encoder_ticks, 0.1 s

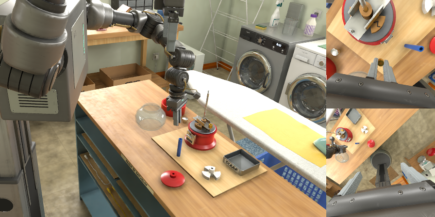R joints 161 9 -124 113 -40 56 -161, 379 -77 579, 0 0 -100, 0 -100 0, 110. L joints 75 42 -102 101 -65 -18 116, 493 279 106, 10 -6 -99, -51 -86 0, 16. Torso joints 868. Base. Camera 283 -896 828, 11 87 -49, 99 -7 8
3876,2150,640,3339,1594,2687,220,110,2901,2524,893,3202,1313,1843,3364,16,868,0,0,2048

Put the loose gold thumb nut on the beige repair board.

3876,2151,640,3339,1594,2687,219,110,2853,2516,880,3184,1361,1814,3284,13,868,0,0,2048
